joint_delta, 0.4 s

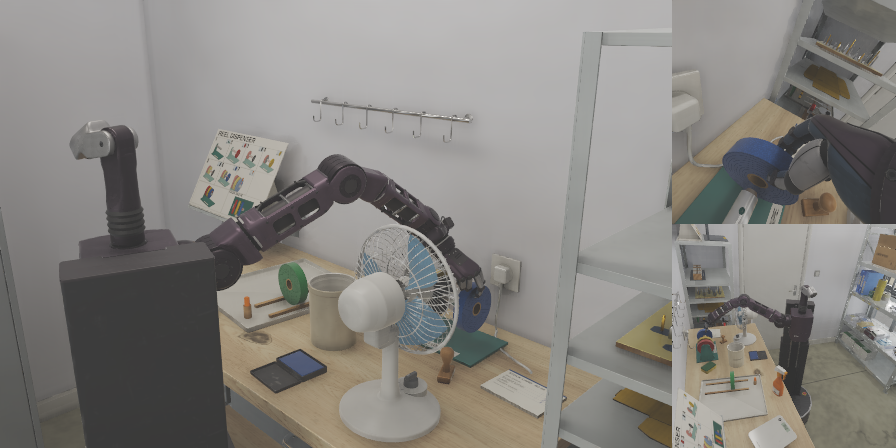R joints 2 122 -84 70 -64 42 -56, 31 -760 163, 11 -29 -95, -94 -34 -1, 20, tips 13 22 105, 20 54 105, 5 54 105, -8 35 47, -18 35 43. Torso joints 713. Base. Camera -1123 76 783, 88 -37 -31, -39 -92 -1

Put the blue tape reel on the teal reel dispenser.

R464512546523484511528485t502518494i499492497m499490496r500500500l500500500 B500500500
